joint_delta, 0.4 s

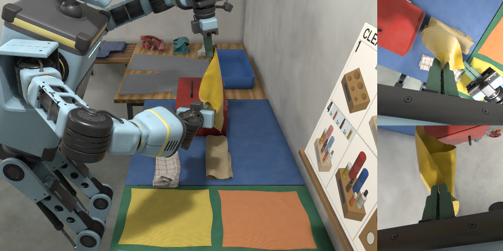R joints 109 58 -106 108 10 23 -115, 520 -117 228, 29 94 -17, -96 29 -2, 2. L joints 135 3 -86 67 -80 101 78, 536 -18 381, 13 3 -99, 22 -98 0, 2. Torso joints 434. Base. Camera 473 -1208 769, 0 87 -48, 100 0 0

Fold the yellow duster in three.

R640481379465423584607498 L484531515545492485356498 B500500500
